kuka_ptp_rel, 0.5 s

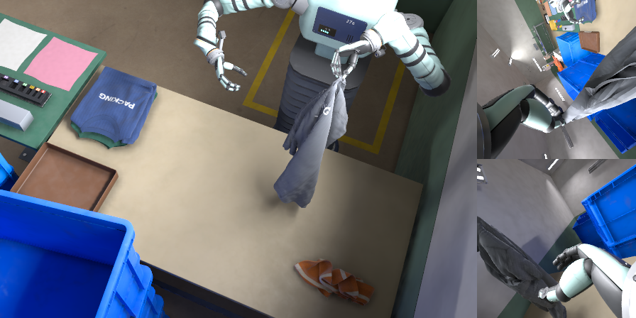R joints 9 62 3 114 129 -48 51, 429 -245 1306, -2 98 -17, 100 2 0, 47, tips 12 10 105, 17 70 105, 3 69 105. L joints 94 48 -31 98 90 -89 -15, 513 77 1602, 94 10 -34, -10 99 0, 0, tips 11 -33 104, 18 -37 104, 7 -42 105. Torso joints 445. Base. Camera 1418 100 2671, -45 -15 -88, -39 92 5

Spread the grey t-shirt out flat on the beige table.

R: PTP_REL {A1 13.87, A2 1.91, A3 -9.61, A4 -2.68, A5 -5.93, A6 3.77, A7 8.37}
R: GRIP(53.9)
R: SET_middle({middle_x 0.0, middle_y 1.1, middle_z 0.0})
L: PTP_REL {A1 0.15, A2 0.11, A3 -0.01, A4 -0.11, A5 0.38, A6 -0.22, A7 -0.03}
